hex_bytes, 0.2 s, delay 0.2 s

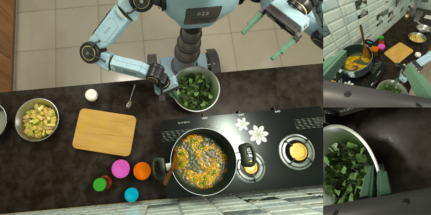R 54 1203 314, 46 84 -28, -88 38 -29, 4. L 279 679 338, -68 42 -60, -57 22 79, 110. Camera 1276, -1 98 21, 100 1 0

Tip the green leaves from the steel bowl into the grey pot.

8577B7748800800800FFF800800800800800800000
